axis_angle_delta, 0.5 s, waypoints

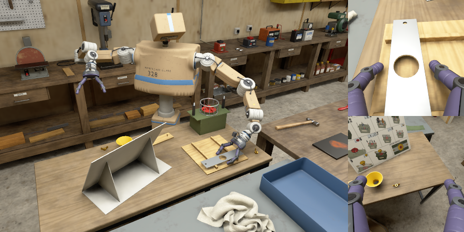R 441 -319 319, 75 32 -57, 40 -92 1, 126, tips 0 -74 146, 0 74 147. L 474 453 26, 55 -61 -57, -74 -67 -1, 77, tips 0 47 147, 0 -46 147. Base. Camera 1640 442 924, -85 -20 -49, -23 97 1

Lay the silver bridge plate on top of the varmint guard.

right position: 0.0 0.0 0.0; index: 0.0 0.0 0.0
left position: 0.0 -0.1 0.3; rotation: 0.76 -0.12 0.64 0.1; gripper: 7.6; thumb: 0.0 0.0 0.0; index: 0.0 0.0 0.0
base: 0.0 0.0 0.0
